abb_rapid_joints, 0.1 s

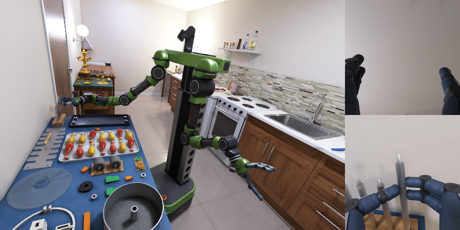R joints 46 38 50 90 -80 -2, 732 -607 147, 99 -11 0, -11 -99 0, 6, tips 0 -12 128, 12 11 130, -12 12 130. L joints 78 -8 131 1 -69 -1, 192 730 191, 22 97 8, 2 8 -100, 126, tips 0 75 145, 12 -74 147, -12 -74 147. Torso joints 523. Base. Camera 864 795 652, -65 -66 -39, -75 65 15
T_ROB_R: MoveAbsJ [45.8,38.4,50.1,90.3,-79.7,-1.5], vmax, fine, tool0;
T_ROB_R: g_MoveTo 6.0;
T_ROB_R: Set_thumb [0.0,-11.6,127.9];
T_ROB_R: Set_index [11.5,11.4,130.0];
T_ROB_R: Set_middle [-11.5,11.5,129.9];
T_ROB_L: MoveAbsJ [78.1,-7.9,131.0,0.8,-68.6,-0.6], vmax, fine, tool0;
T_ROB_L: g_MoveTo 126.1;
T_ROB_L: Set_thumb [0.0,75.2,145.4];
T_ROB_L: Set_index [11.5,-74.1,146.5];
T_ROB_L: Set_middle [-11.5,-74.1,146.5];
Set_torso [522.9];
Set_base [0.0,0.0,0.0];

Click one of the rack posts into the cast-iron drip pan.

T_ROB_R: MoveAbsJ [46.0,32.5,62.9,90.3,-85.9,5.0], vmax, fine, tool0;
T_ROB_R: g_MoveTo 0.0;
T_ROB_R: Set_thumb [0.0,-1.3,121.0];
T_ROB_R: Set_index [11.5,3.0,124.9];
T_ROB_R: Set_middle [-11.5,3.0,124.9];
Set_base [-0.1,-0.2,0.0];
